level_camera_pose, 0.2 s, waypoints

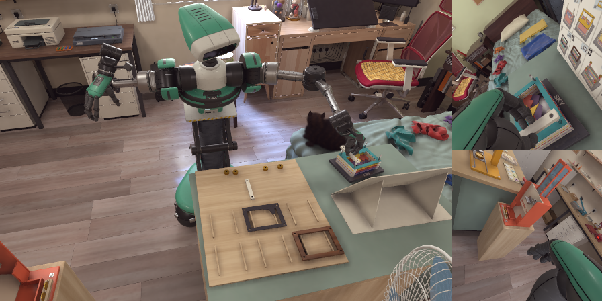R -471 616 940, 0 100 0, -50 0 -86, 96, tips 15 -12 123, 21 106 124, 4 106 125, -13 107 122, -28 104 102. L 542 812 910, 1 100 0, -94 1 -35, 12, tips 15 -34 124, 23 -61 125, 6 -61 125, -10 -43 56, -22 -42 51. Base. Camera 925, 0 66 75, 100 0 0
R382654485500600500450500414096t500500500i500500500m500500500r500500500l500500500 L636703477501600500406501465012t500500500i500500500m500500500r500500500l500500500 B500500500

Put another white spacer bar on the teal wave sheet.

L636703477501600500406501465000t501491498i499504499m500504498
